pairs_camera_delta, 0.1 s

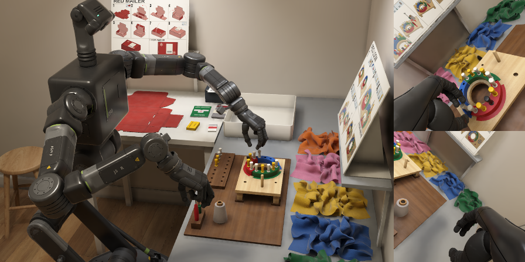R -3 208 1403, 5 89 46, 100 -2 -7, 30, tips 15 24 124, 23 69 126, 6 69 125, -10 40 66, -21 39 59. L 220 52 1841, 9 89 45, -84 -17 51, 20, tips 15 -29 124, 24 -65 125, 6 -65 125, -10 -41 62, -22 -40 56. Base. Camera 1039, -5 -89 -46

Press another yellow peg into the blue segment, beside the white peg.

R: position x=+0 y=+0 z=+0 grip=-1 thumb thumb_x=+0 thumb_y=+0 thumb_z=+0 middle middle_x=+0 middle_y=-1 middle_z=+0 ring ring_x=+0 ring_y=+0 ring_z=+0 little little_x=-1 little_y=+0 little_z=+0 | L: position x=-50 y=-5 z=+13 rotation rx=+0.5 ry=+4.4 rz=+3.4 grip=+1 thumb thumb_x=+0 thumb_y=+1 thumb_z=+0 index index_x=+0 index_y=-1 index_z=+0 middle middle_x=+0 middle_y=+0 middle_z=+1 ring ring_x=+0 ring_y=+0 ring_z=+2 little little_x=+0 little_y=+0 little_z=+2 | base forward=+0 left=+0 turn_left=+0.0
